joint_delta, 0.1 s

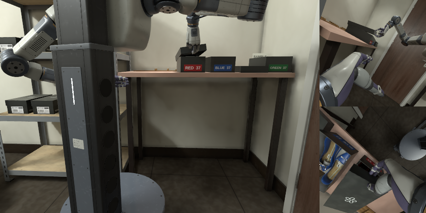R joints 82 58 -71 121 -107 87 37, 550 -214 969, 82 31 -48, -40 -27 -87, 29, tips 13 26 124, 23 69 125, 6 72 126, -10 43 55, -22 42 50. L joints -37 38 -4 116 131 -57 -46, 237 123 764, -30 -93 -23, -87 36 -34, 96, tips 15 12 123, 21 -106 124, 4 -106 125, -13 -107 122, -28 -104 102. Torso joints 600. Base. Camera -587 -462 854, 90 37 -21, 38 -92 0

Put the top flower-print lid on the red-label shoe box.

R478523511498520461495485t505540482i498479492m499474487r500500500l501499501 B500500500
